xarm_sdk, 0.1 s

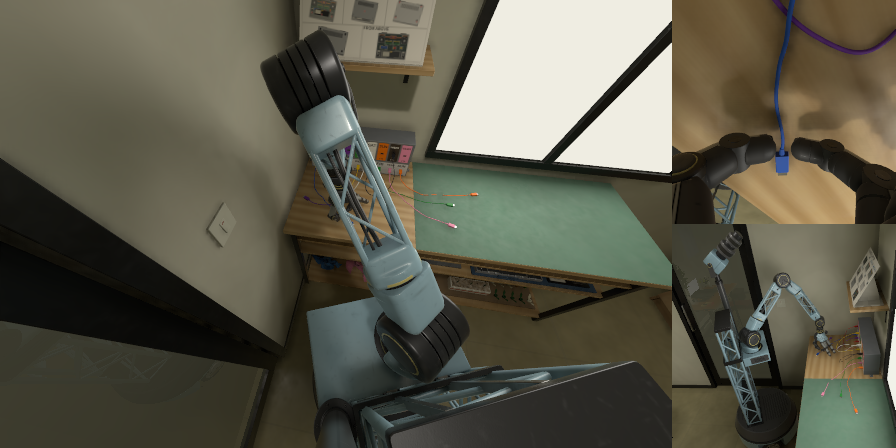R 623 23 800, -8 -10 -99, 52 -85 4, 13, tips 0 -20 158, 30 124 157, 0 17 160, -30 125 157. Base. Camera 11 188 1625, 56 -12 -82, -21 -98 0
arm.set_servo_cartesian([623.5, 22.8, 799.9, 177.8, 7.0, 31.4])
arm.set_gripper_position(74)
arm.move_thumb(0.0, -19.8, 158.0)
arm.move_index(30.3, 124.3, 157.1)
arm.move_middle(0.0, 16.8, 160.0)
arm.move_ring(-30.3, 124.8, 156.7)
base.move(0.0, 0.0, 0.0)

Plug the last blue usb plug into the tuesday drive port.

arm.set_servo_cartesian([621.8, 21.8, 797.8, 177.8, 7.0, 32.1])
arm.set_gripper_position(72)
arm.move_thumb(0.0, -19.7, 157.5)
arm.move_index(30.3, 124.6, 156.8)
arm.move_middle(0.0, 17.1, 160.1)
arm.move_ring(-30.3, 125.1, 156.5)
